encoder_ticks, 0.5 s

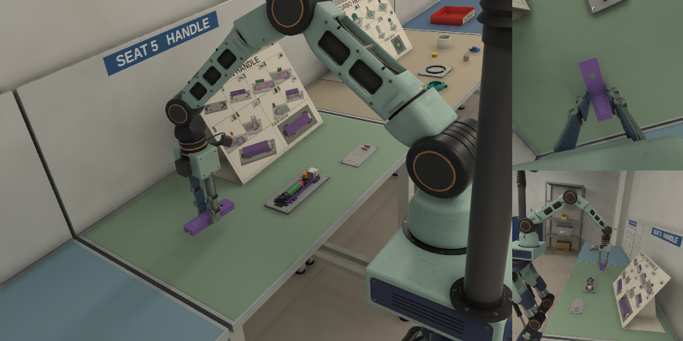R joints 5 46 17 87 -16 48 -66, 588 71 67, 1 1 -100, -100 9 -1, 35. Torso joints 352. Base. Camera -246 725 785, 60 -61 -51, -76 -63 -14
2100,2574,2245,3043,1862,2597,1293,35,352,0,0,2048

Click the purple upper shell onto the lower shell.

2263,2507,2255,3157,1860,2558,1136,25,352,0,0,2048
